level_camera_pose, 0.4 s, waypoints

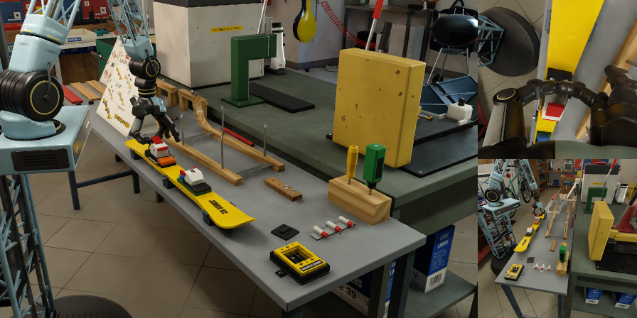R -322 629 1595, 0 100 0, 73 0 68, 1, tips 0 -14 157, 30 95 176, 0 11 161, -30 98 175. Base. Camera 722, 0 40 92, 100 0 0
R419657649500600500573500568001t500500500i500500500m500500500r500500500 B500500500

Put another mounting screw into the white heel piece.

R420659649500600500573500568000t500503499m500491494r500501500
